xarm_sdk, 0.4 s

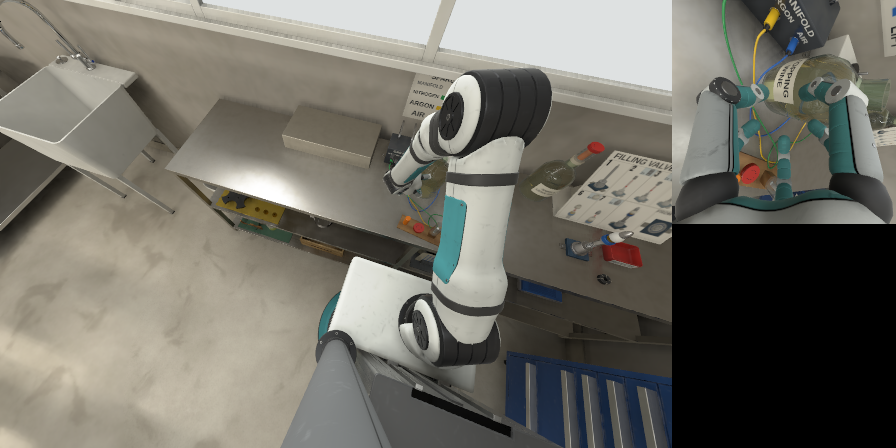R 604 86 141, 63 -30 -71, -28 -95 16, 66, tips 0 -41 147, 39 -13 146, 24 33 147, -24 33 146, -39 -13 146. Base. Camera -2 208 908, 38 13 -92, 33 -94 0
arm.set_servo_cartesian([604.4, 85.9, 141.3, 167.4, -43.2, -7.5])
arm.set_gripper_position(355)
arm.move_thumb(0.0, -41.2, 146.8)
arm.move_index(38.7, -12.5, 146.4)
arm.move_middle(23.9, 33.1, 146.6)
arm.move_ring(-24.0, 33.2, 146.2)
arm.move_little(-38.8, -12.9, 146.3)
base.move(0.0, 0.0, 0.0)

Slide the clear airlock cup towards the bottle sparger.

arm.set_servo_cartesian([536.6, 15.2, 152.2, 159.4, -34.7, -3.2])
arm.set_gripper_position(354)
arm.move_thumb(0.0, -41.3, 146.8)
arm.move_index(38.5, -13.1, 146.3)
arm.move_middle(23.9, 33.3, 146.5)
arm.move_ring(-24.0, 33.4, 146.2)
arm.move_little(-38.9, -13.0, 146.3)
base.move(0.2, 0.0, 0.0)
